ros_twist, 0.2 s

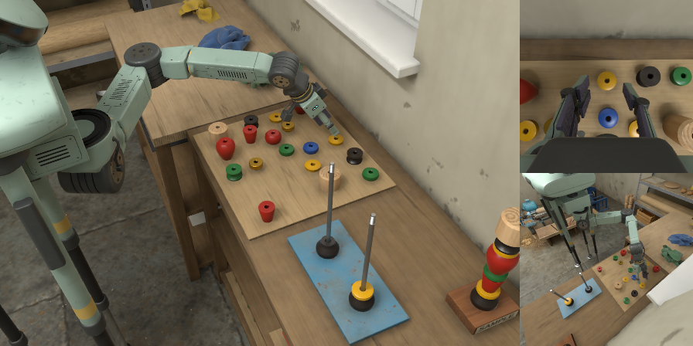R 855 53 82, 52 -5 -85, -9 -100 0, 56. Base. Camera 217 -881 953, 30 67 -68, 89 -46 -6

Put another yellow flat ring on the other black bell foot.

twist: {linear: {x: 0.042, y: -0.007, z: -0.070}, angular: {x: 0.00, y: 0.00, z: 0.00}}
gripper: {position: 0.056}
cmd_vel: {linear: {x: 0.000, y: 0.000}, angular: {z: 0.00}}
